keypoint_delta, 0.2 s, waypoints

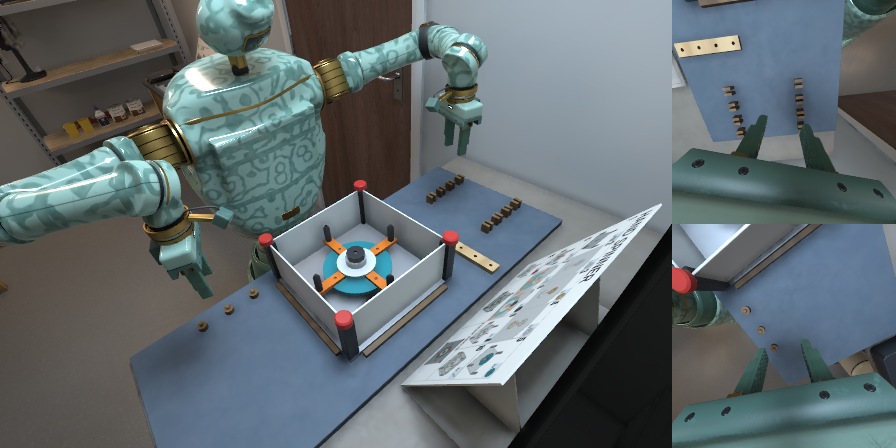R -302 451 407, 2 100 1, 31 0 -95, 46. L 244 452 786, 0 100 0, -31 0 95, 46. Base. Camera 1452, -9 65 76, 99 13 0

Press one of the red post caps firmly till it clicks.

R476501452498501498498501498 L500500500500500500500501500 B500500500
